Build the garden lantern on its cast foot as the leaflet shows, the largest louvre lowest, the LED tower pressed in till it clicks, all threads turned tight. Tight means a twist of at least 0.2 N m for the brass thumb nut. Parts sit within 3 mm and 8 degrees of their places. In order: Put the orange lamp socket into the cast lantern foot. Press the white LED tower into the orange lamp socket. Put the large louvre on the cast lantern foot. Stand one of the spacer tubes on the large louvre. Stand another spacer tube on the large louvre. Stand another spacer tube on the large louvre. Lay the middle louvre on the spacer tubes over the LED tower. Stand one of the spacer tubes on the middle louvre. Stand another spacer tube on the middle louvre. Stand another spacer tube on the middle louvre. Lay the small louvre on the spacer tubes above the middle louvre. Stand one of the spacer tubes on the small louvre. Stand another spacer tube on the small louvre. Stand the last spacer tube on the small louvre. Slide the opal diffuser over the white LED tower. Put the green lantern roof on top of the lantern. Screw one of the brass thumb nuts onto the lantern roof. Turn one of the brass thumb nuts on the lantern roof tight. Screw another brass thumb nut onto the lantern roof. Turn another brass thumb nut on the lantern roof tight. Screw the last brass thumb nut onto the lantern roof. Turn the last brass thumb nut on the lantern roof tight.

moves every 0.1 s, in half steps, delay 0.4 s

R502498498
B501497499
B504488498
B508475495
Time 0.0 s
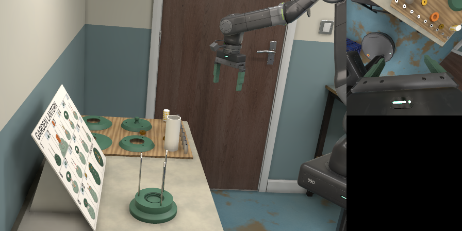C520 R564601637500600500437500578110e629500585

B512463493
B515453491
R498502500 B517446490
B519442489
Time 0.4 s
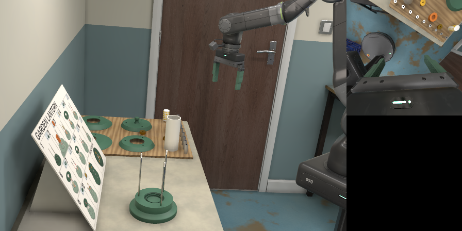C520 R562600639500600500437500578110e627500586

B519440488
B519441488
B517444489
B515451491
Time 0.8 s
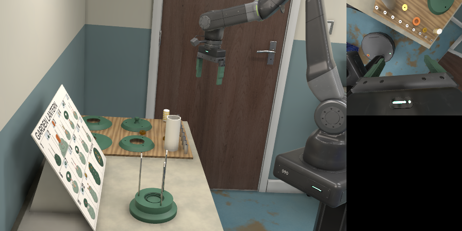C520 R545601655500600500440500580110e610501599

B513460492
B510470494
B506482496
hold
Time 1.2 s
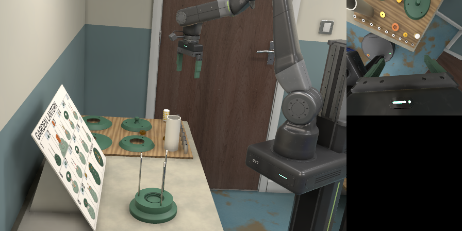C520 R525601674500600500442500582110e589500616

hold
hold
hold
hold
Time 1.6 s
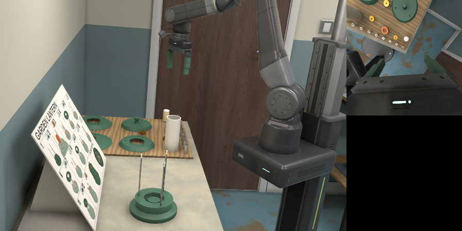C520 R517601683500600500444500583110e578500625

hold
hold
R502496484500506500500
R499502468500514502483
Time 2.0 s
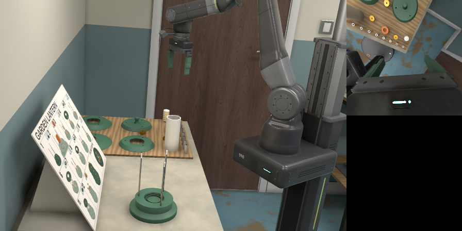C520 R517601682500600500444500583110e578500625

R496534450498524502500
R496570438498534502460
R496592436499538504460
R496600436499538504460
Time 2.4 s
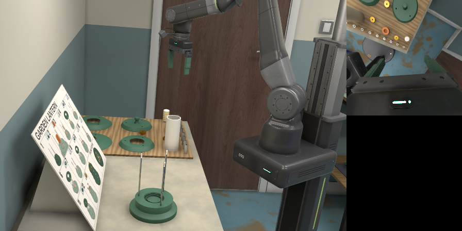C520 R517601680500600500446500584110e578500625

R496602438499540504480
R496602438499540504500
R497600440501538506500
R498596446501536504500
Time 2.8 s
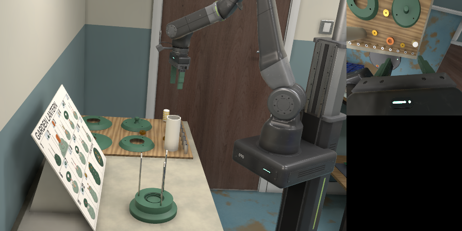C520 R516616668497600499469500595063e576501622

R500576460499528504500
R501552478498516502500
R500526490500508502500
hold
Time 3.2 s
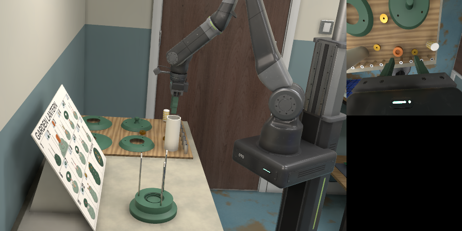C520 R515639655494600500498499600054e565505621

hold
hold
hold
hold
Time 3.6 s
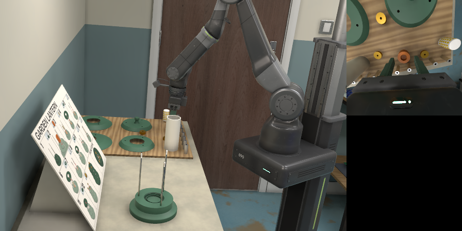C520 R515649650493600501510500600054e556510621

hold
R504498497
hold
hold
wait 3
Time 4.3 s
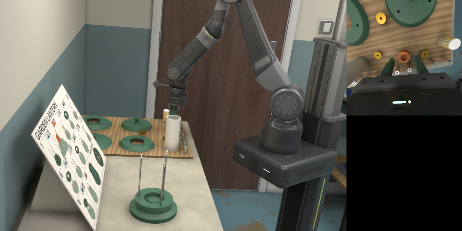C520 R515649650493600501510500600054e556510621

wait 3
R502512500
R502526500
R502528498
R502522498
hold
R502502500
hold
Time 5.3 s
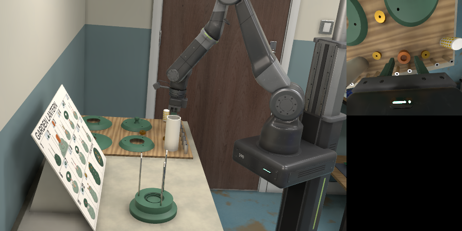C520 R515652650493600501510500600054e554512622

R502500500500500500474
hold
R500498498
hold
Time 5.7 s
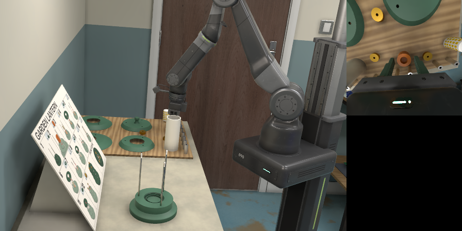C520 R515655650493600501510500600054e552514623

hold
hold
hold
hold
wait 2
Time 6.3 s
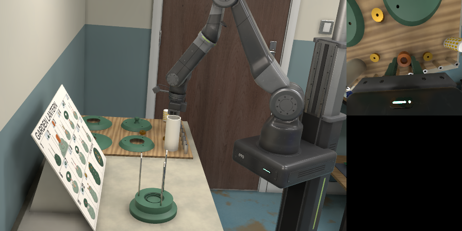C520 R515655650493600501510500600036e551514623

R502460498500494500500
R501420494500488500500
R503392477500484500500
R500384462500478500500
R497386440500476500500
R494398420500476498500
R491414402500476498500
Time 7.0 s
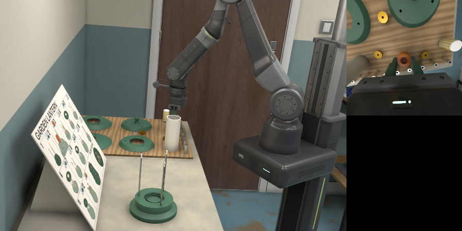C520 R515646650493600501505500600036e558509620

R491428392500476500500
R492442382498476500500
R491452376498474500500
R490462372498474500500
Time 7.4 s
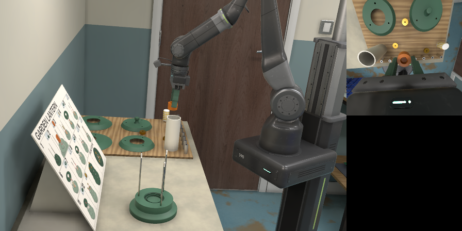C520 R514623637493600500489499599036e578498610

R490470370498476500500
R490480368498476498500
R489486366498476498500
R489490366498476500500
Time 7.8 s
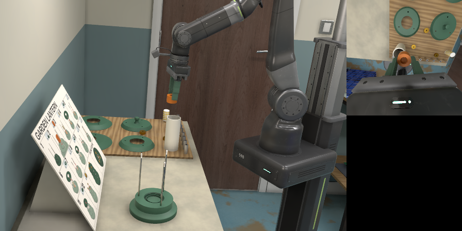C520 R512609613493600499470499596036e589495602

R489492366498476500500
R489498366498476500500
R489502366498474500500
R489504366498474500500
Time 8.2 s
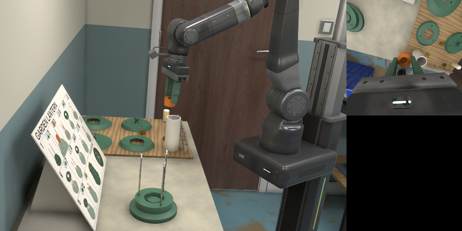C520 R510604585494600498453499589036e590495595

R489508366498476500500
R489512366498476500500
R490514368500476500500
R490518372500476500500
